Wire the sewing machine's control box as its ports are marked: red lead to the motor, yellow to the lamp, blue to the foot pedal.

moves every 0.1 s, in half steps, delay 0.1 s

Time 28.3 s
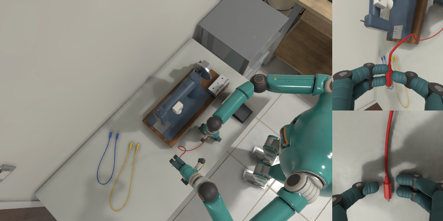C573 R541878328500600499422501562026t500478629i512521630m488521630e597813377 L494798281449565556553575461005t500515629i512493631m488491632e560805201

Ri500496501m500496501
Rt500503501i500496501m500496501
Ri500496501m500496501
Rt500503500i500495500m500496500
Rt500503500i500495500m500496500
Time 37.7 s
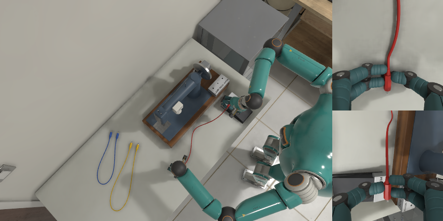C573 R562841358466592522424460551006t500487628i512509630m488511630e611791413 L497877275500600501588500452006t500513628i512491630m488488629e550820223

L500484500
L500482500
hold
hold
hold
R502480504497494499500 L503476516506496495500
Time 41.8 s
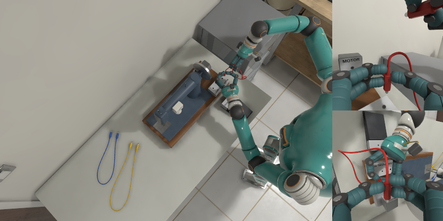C573 R570816400468588465440453435006t500487628i512509630m488511630e656789440 L559837405479500598598500521006t500513628i512491630m488488630e600867285

hold
hold
hold
L498516501501500502500
L496532500
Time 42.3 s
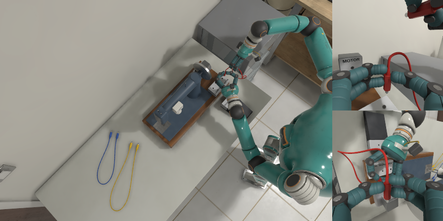C573 R570816400468588465440453435006t500487628i512509630m488511630e656789440 L559837405479500598598500521006t500513628i512491630m488488630e600867285

L496534500503500501500
L497526499
L499516498
hold
hold
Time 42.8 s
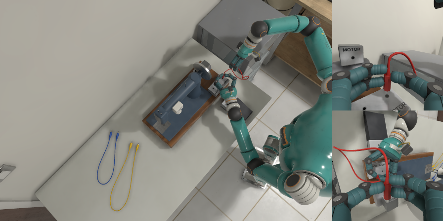C573 R570816400468588465440453435006t500487628i512509630m488511630e656789440 L558844405479498598598501521006t500513628i512491630m488488630e598867282

hold
L501502502
L501506502
L501508502
L500508500
L500510500
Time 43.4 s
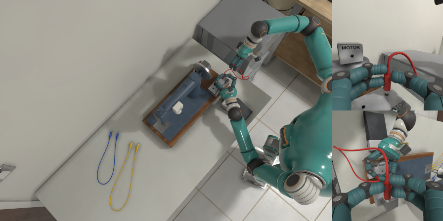C573 R570816400468588465440453435006t500487628i512509630m488511630e656789440 L558845405479498598598501521006t500513628i512491630m488488630e598867281

L500512500
hold
hold
hold
L499512498497500499500t500488493i500511494m500510495
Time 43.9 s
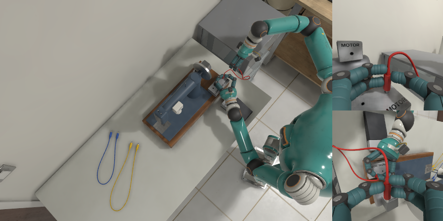C573 R570816400468588465440453435006t500487628i512509630m488511630e656789440 L559847405479498598598501521006t500513628i512492630m488488630e597867281

L501518497t500485490i500514492m500513493
L500524496495500498500t500484490
L500528496
L498530496495500498500
L500532496i500514492m500514492
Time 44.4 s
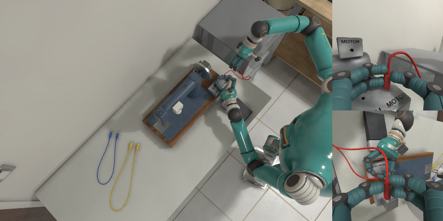C573 R570816400468588465440453435006t500487628i512509630m488511630e656789440 L559848404479499598598501521005t500512628i512492630m488488630e598868280

L500532496
L499528498
Lt500484489i500515492m500514492
L499526498
L499522498
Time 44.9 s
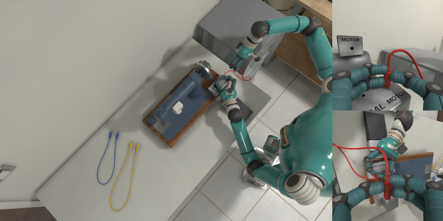C573 R570816400468588465440453435006t500487628i512509630m488511630e656789440 L559849404479500598598501521004t500511629i512492630m488488630e598868280

L498516501497500499500
L499508503
L499502503500500500500
L499496503503500501500
L498492505
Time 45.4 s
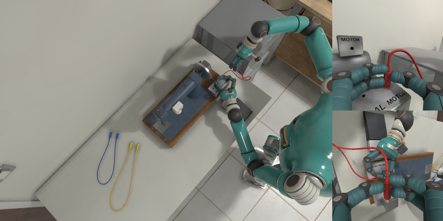C573 R570816400468588465440453435006t500487628i512509630m488511630e656789440 L559849404479500598598501521004t500511629i512492631m488489630e598868280

L500492504503500501500
hold
L499494503
L499498503
hold
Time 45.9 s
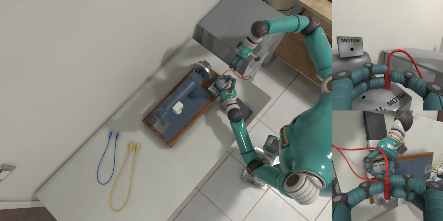C573 R570816400468588465440453435006t500487628i512509630m488511630e656789440 L558849404479499598598501521004t500511629i512492631m488489630e597868280

hold
L501502502
L501506502
L499510503
L499514503
hold
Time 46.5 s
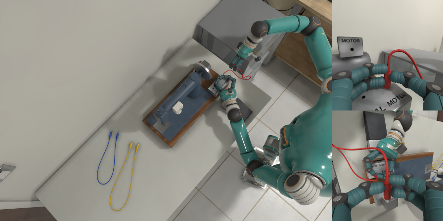C573 R570816400468588465440453435006t500487628i512509630m488511630e656789440 L558849404479498598598501521004t500512629i512492631m488489630e597868280

hold
L499508503
L499504503
L499502503
hold
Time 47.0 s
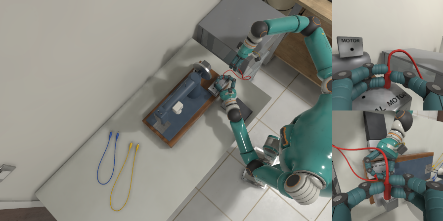C573 R570816400468588465440453435006t500487628i512509630m488511630e656789440 L559849404479499598598501521004t500512629i512492631m488489630e597868280

hold
L500500500t500485490i500514492m500512494
Lt500486491i500513493m500511494
Lt500492494i500507495m500506496
Lt500503499i500495498m500497499
Lt500510500i500487499m500490500
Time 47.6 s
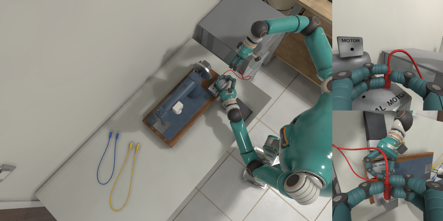C573 R570816400468588465440453435006t500487628i512509630m488511630e656789440 L559849404479499598598501521005t500512629i512492631m488489630e597868280

Lt500511501i500486500m500489501
Lt500509501
Lt500504500i500496501m500497501
Lt500501500
hold
Lt500499500
